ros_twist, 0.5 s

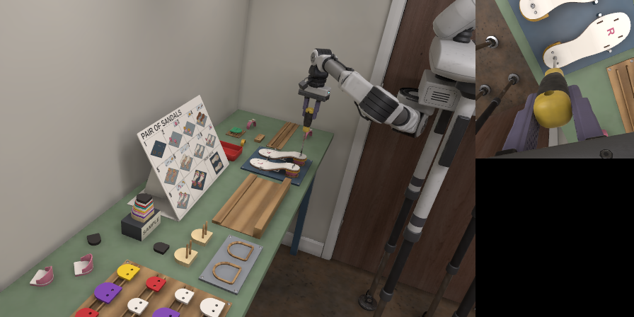R 599 42 228, 0 0 -100, 98 -18 0, 31. Base. Camera 373 1486 761, 29 -83 -47, -92 -38 11

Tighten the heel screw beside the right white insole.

twist: {linear: {x: -0.001, y: -0.001, z: -0.012}, angular: {x: 0.00, y: 0.00, z: -0.12}}
gripper: {position: 0.022}
cmd_vel: {linear: {x: 0.000, y: 0.000}, angular: {z: 0.000}}
